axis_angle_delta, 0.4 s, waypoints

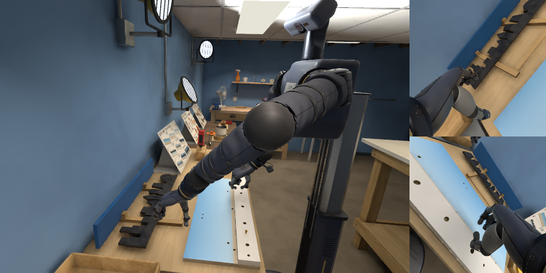R 271 -79 83, 9 -12 -99, 96 28 5, 9, tips 17 29 107, 18 64 108, 6 43 74, -10 40 66, -21 39 60. L 522 238 124, 0 0 -100, -94 34 0, 84, tips 15 3 124, 21 -96 125, 4 -96 125, -13 -97 122, -28 -97 106. Base. Camera 375 884 614, 7 -96 -27, -100 -8 4

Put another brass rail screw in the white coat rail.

right position: 0.8 -14.5 -0.1; rotation: -0.04 0.06 -1.00 26.2; gripper: 1.0; index: 0.1 0.0 0.0; middle: 0.0 0.0 0.0; ring: 0.0 0.0 0.0; little: 0.0 0.0 0.0
left position: 0.0 0.0 0.0; thumb: 0.0 0.1 0.0; index: 0.0 0.0 0.0; middle: 0.0 0.0 0.0; ring: 0.0 0.0 0.0; little: 0.0 0.1 0.0
base: 0.0 0.0 0.0
